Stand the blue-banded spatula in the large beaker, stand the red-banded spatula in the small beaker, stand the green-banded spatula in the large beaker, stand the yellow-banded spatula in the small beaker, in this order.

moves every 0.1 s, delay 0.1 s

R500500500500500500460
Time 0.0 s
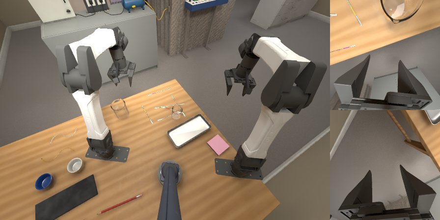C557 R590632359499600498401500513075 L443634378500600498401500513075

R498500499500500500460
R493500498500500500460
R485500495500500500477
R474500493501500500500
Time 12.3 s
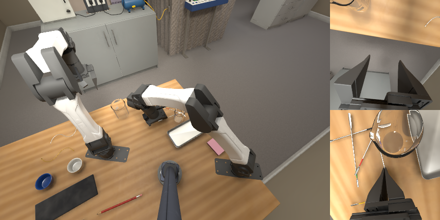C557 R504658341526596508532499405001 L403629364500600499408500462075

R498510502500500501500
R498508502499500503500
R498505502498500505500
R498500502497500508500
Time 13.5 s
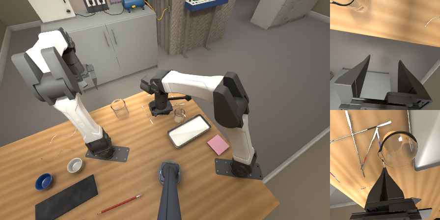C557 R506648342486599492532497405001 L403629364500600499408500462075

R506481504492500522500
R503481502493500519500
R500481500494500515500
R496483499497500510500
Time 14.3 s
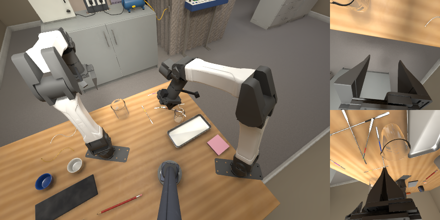C557 R506639343458589481532496406001 L403629364500600499408500462075

hold
R494494500500500502500
R489490501501501503500
R480485502502504504500
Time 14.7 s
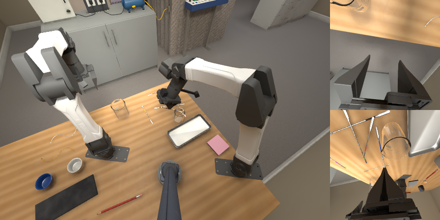C557 R505638343457588482532496405001 L403629364500600499408500462075

R471480503503507506500
R460475504504509509500
R451470504505511511500
R445467502505512513500
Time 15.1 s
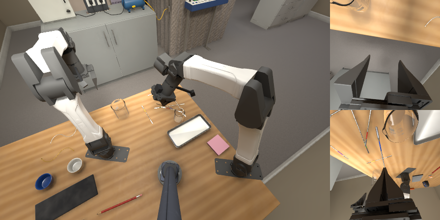C557 R495631344449585489525503403001 L403629364500600499408500462075

R443465500504513515500
R442465499502512517500
R441465498501512518500
R440466498499511518500
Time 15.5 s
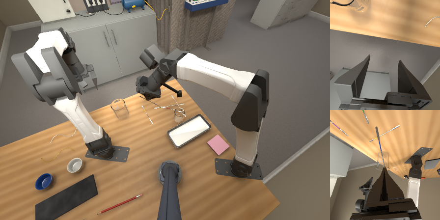C557 R475619344433575501509509401001 L403629364500600499408500462075

R439467497498510519500
R439471498496509520500
R440476499496507520500
R445485502496506518500
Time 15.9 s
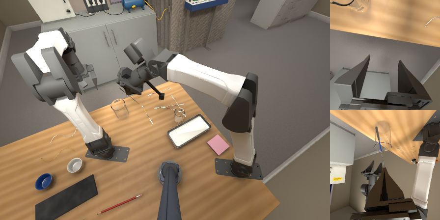C557 R455608343419558508495507400001 L403629364500600499408500462075

R453493505496504515500
R466499506497503511500
R477502506498501507500
R487501503
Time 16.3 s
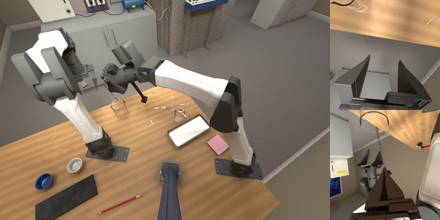C557 R440606345411544511489501401001 L403629364500600499408500462075

hold
R496499500
R497499500500500501500
R497500500
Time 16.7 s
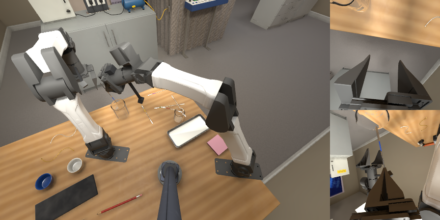C557 R438606346410543511489501401001 L403629364500600499408500462075

hold
R498505501
R499511502500500500500
R499523502500500499500
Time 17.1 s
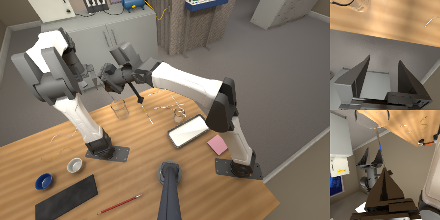C557 R438606347410542511488501401001 L403629364500600499408500462075

R501534502500500498500
R503542502501501499500
R504545502
R505540503
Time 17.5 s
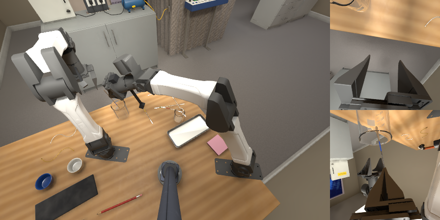C557 R439621347411544511488501401001 L403629364500600499408500462075

R504531503
R503520504502500501500
R502514503
R501510502
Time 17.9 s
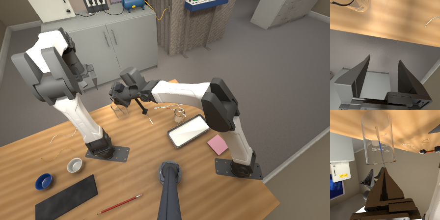C557 R440631348411544512487502401001 L403629364500600499408500462075

R501510501
hold
hold
hold
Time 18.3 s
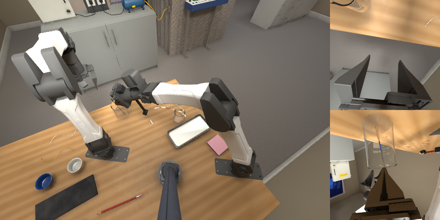C557 R440632348411543512487502401001 L403629364500600499408500462075

R501505501500500500539
hold
hold
hold
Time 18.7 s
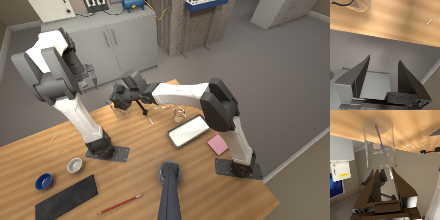C557 R440633348411543512487502401040 L403629364500600499408500462075

hold
R503501501
R507497500
R514489499
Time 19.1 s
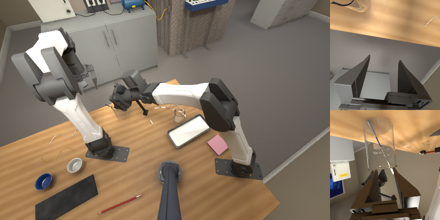C557 R441633348411543512487502401040 L403629364500600499408500462075

R519478497500500500500
R525466496
R528459495
R528461495
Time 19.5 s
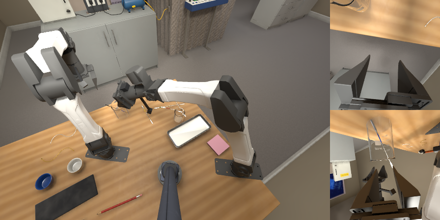C557 R448624347411544512487502401040 L403629364500600499408500462075

R525468496
R519479496
R513486497
R508492498
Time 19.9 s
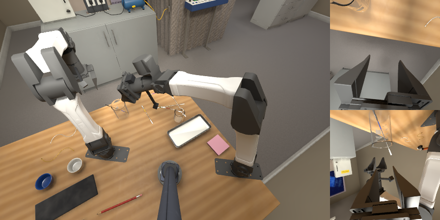C557 R455615346411543512487502401040 L403629364500600499408500462075

hold
hold
hold
R506496503 L500499498500500499460
R510495508500502500500 L501499498500500499460
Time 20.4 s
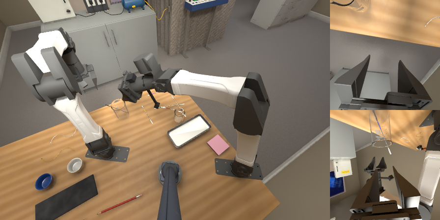C557 R456615346411544512487502401040 L403629364501600499408500462068

R519493517500504500500 L506499500500499499460
R527492524500506500500 L512499501500498499479
R537491532500509500500 L523501504500496499500
R544490538500511500500 L537504507500494498500
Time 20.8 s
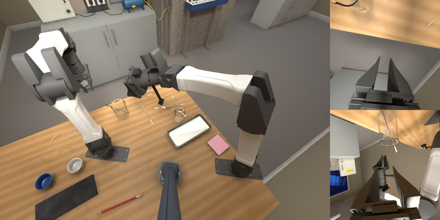C557 R464612353412544519480502402040 L407629365502600499408501460026

R549489541500512500500 L551507509500490497500
R552489543500513500500 L561509510500486495500
R553489543500513500500 L567511509500483495500
R553488543500513500500 L570512507500482494500
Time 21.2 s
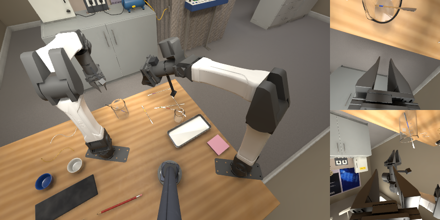C557 R481609369416543532465502406040 L426632368507600500415505447026

R552489542500514500500 L570511503499481494500
R552488543500514500500 L570511499498481494500
R552485544500514500500 L570511496496481494500
R553482546501514501500 L570512493495481494500
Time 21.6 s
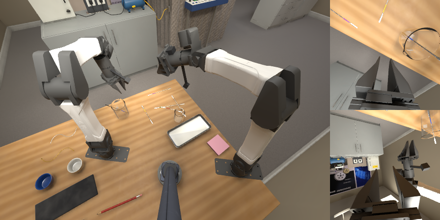C557 R499606383423544546450502413040 L450637369514599500430509429026

R551483547501514501500 L569511490495482494500
R549488546500514500500 L569511487494482494500
R544492541499513500500 L569511485494483495500
R537495535499511500500 L568511483493484496500
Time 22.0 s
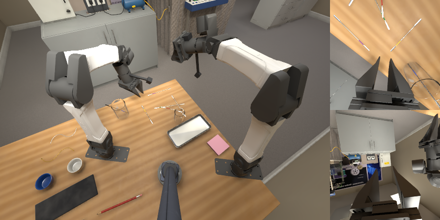C557 R516600399431543558436502423040 L474641365521598496448508415026

R528497527499509500500 L568511481493486496500
R519498519 L566513480493488497500
R511499511 L559514480494491498500
R505499505500502500500 L550513482495494499500
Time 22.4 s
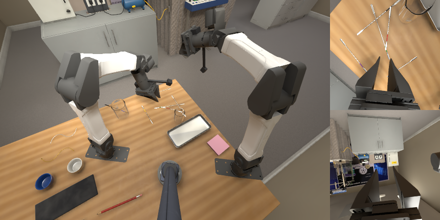C557 R524599406436543563431502428040 L496644359526596493461504408026

R502500502 L536511486
L524507490498498500500
L514503496
hold
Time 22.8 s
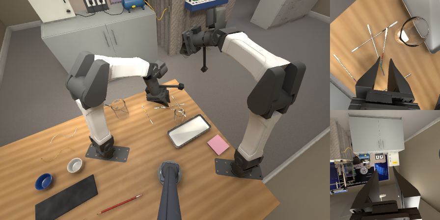C557 R524599406436543564430502428040 L506647355526596491464501407026

L504500501
hold
L502501501500500500491
L501505502499499500500
L501510503499498499500
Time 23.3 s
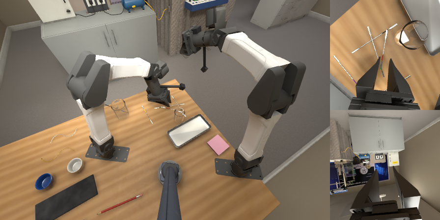C557 R524599406436543564430502428040 L506647355526596491464501407017

L501515503499498499500
L499520503499498500500
L498522503499498500500
L499520502499498500500
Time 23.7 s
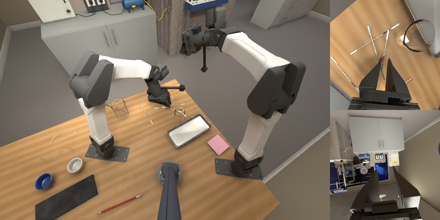C557 R524599406436543564430502428040 L506652356527596491466500406017

L499516501
L499513501
L500511500
L500509500499499500500
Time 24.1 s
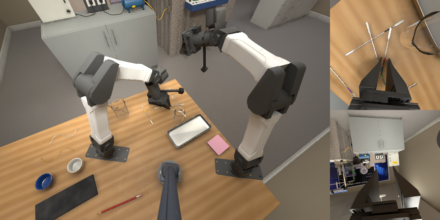C557 R524599406436543564430502428040 L506657356527596491467500406017

L499508500
L500507499
L499506500
hold
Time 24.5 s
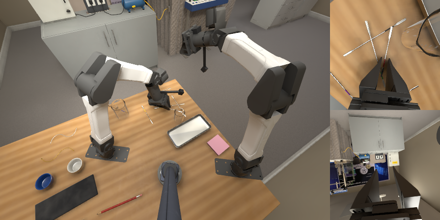C557 R524599406436543564430502428040 L506659356527596491467500405017

hold
L500506499499500500483
hold
hold
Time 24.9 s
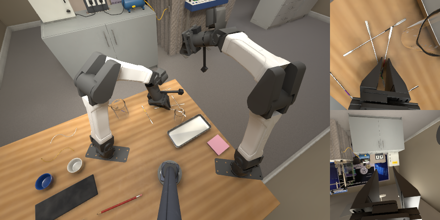C557 R524599406436543564430502428040 L506658356528596489467499405001

hold
L499504501501499501500
L499501501
L498495502
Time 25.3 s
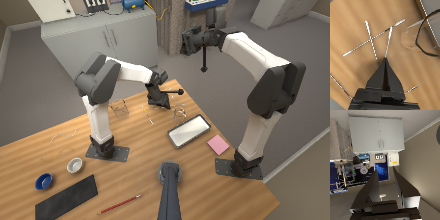C557 R524599406436543564430502428040 L507658356528596490468499405001

L498486502
L499476501501500500500
L501470503
L501472503
